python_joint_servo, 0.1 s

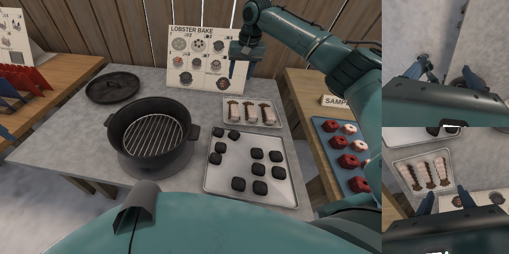R joints 84 40 -72 61 77 -97 -140, 596 -339 195, 6 -3 -100, 35 94 0, 57. L joints 84 76 -76 107 -89 98 -85, 411 387 208, 1 0 -100, 90 -44 1, 88. Torso joints 320. Base. Camera 104 -20 526, 64 -16 -75, -25 -97 0
right.servo_j([1.465, 0.700, -1.264, 1.071, 1.340, -1.695, -2.448])
right.gripper.move(0.057)
left.servo_j([1.466, 1.323, -1.322, 1.870, -1.556, 1.705, -1.477])
left.gripper.move(0.088)
torso.move(0.320)
base.move(0.000, 0.000, 0.000)

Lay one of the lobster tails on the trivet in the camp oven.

right.servo_j([1.466, 0.697, -1.265, 1.069, 1.338, -1.696, -2.447])
left.servo_j([1.465, 1.323, -1.322, 1.867, -1.556, 1.703, -1.480])
base.move(-0.003, -0.008, -0.001)
